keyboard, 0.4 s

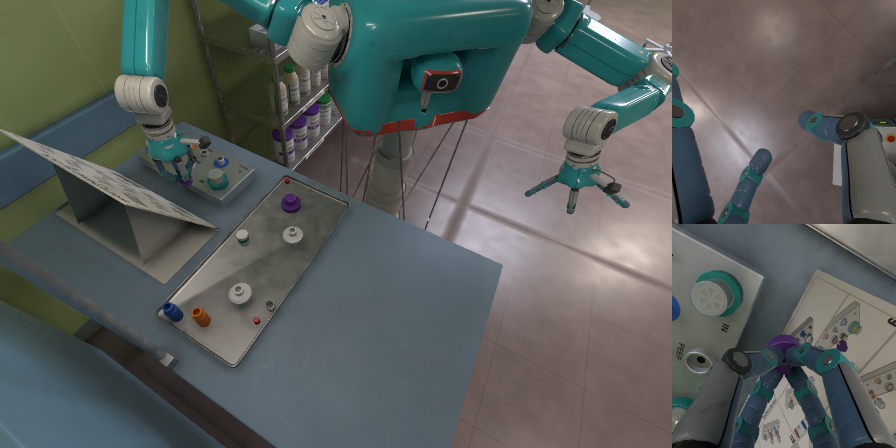R -356 572 560, 0 100 0, -75 0 -66, 7, tips 0 -10 123, 10 0 123, 0 10 124, -10 0 123. L 605 585 510, 35 92 -18, -52 4 -85, 36, tips 0 25 124, 96 0 108, 0 -24 123, -96 0 108. Base. Camera 1578, 3 81 59, 100 -3 0

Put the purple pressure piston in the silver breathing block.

R> w2 x7 L> s1 B 0 4 -7.5
